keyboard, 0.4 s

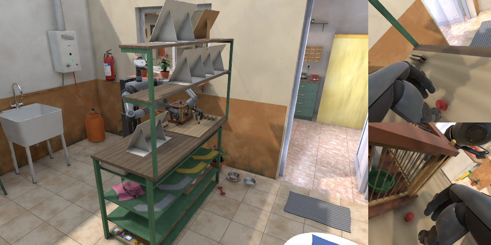R -96 862 2317, 0 100 0, 100 0 1, 28, tips 17 25 123, 26 70 125, 6 70 124, -13 40 67. L 159 890 2400, -1 100 1, -85 0 -52, 29, tips 17 -24 124, 26 -69 125, 6 -69 125, -13 -40 67. Base. Camera 1857, 0 36 93, 100 0 0

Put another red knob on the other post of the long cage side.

L> d1 f6 s1 x1
